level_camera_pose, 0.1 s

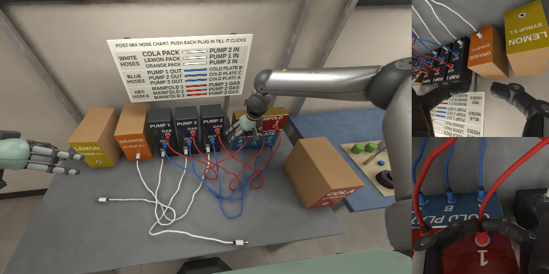R 186 576 529, 0 98 19, -99 3 -13, 0, tips 0 -9 130, 23 77 145, 0 9 132, -23 87 142. L -443 409 308, 32 74 59, -88 1 47, 26, tips 0 22 129, 23 -101 130, 0 -21 131, -23 -103 129. Base. Camera 738, 0 74 67, 100 0 0
R547644382500598519401503487000t500500500i500500500m500500500r500500500 L389602327532574559412501547026t500500500i500500500m500500500r500500500 B500500500

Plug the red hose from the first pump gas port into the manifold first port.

R547643383500598520401502487000t500521482m500467469r500502498 L389602328532574559412501547026i500499499
